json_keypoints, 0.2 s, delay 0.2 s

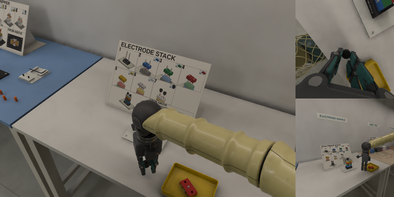R 596 -98 60, 0 0 -100, 72 -69 0, 22. Base. Camera 200 -351 744, 65 41 -64, 54 -84 1
{"arm": {"points": [595.4, -97.8, 179.7, 580.4, -83.0, 59.7, 610.8, -112.1, 59.7]}, "base": [0.0, 0.0, 0.000]}

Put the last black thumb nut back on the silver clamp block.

{"arm": {"points": [629.8, -82.5, 219.7, 620.5, -78.0, 99.7, 639.2, -86.0, 99.7]}, "base": [0.2, 0.0, 0.000]}
